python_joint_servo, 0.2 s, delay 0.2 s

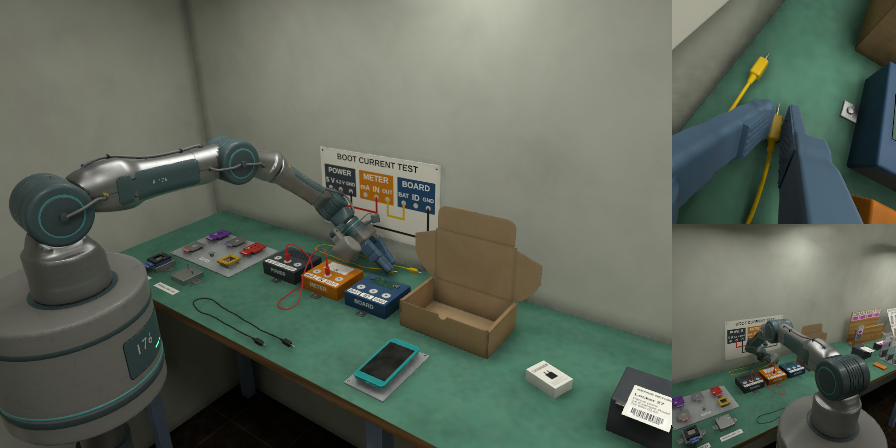R joints -50 84 45 -61 53 -71, 663 485 882, 67 -29 -68, -35 -93 5, 10. Torso joints 334. Base. Camera 710 -890 1606, -13 91 -39, 99 11 -6
arm.servo_j([-0.874, 1.467, 0.792, -1.057, 0.932, -1.233])
arm.gripper.move(0.010)
torso.move(0.334)
base.move(0.000, 0.000, 0.000)

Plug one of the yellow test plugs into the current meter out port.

arm.servo_j([-0.884, 1.387, 0.867, -1.051, 0.941, -1.233])
arm.gripper.move(0.000)
